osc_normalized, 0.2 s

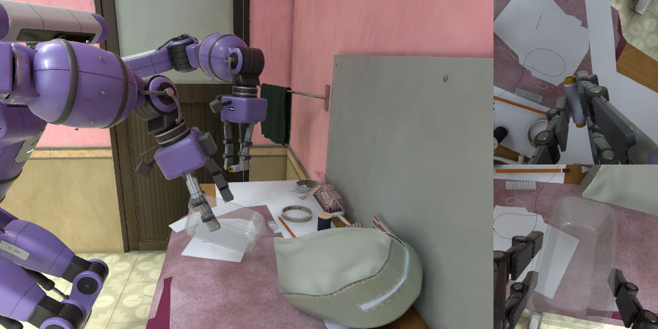R 581 -293 122, 41 4 -91, -2 -100 -5, 89. L 641 -74 158, -7 -6 -100, -68 73 0, 16. Camera 615 -944 427, 5 95 -30, 100 -5 0

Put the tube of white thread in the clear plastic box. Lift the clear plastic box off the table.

[0.020, 0.064, 0.004, 0.045, -0.079, 0.273, -0.20, -0.007, -0.185, 0.020, -0.021, 0.020, 0.012, 0.88]
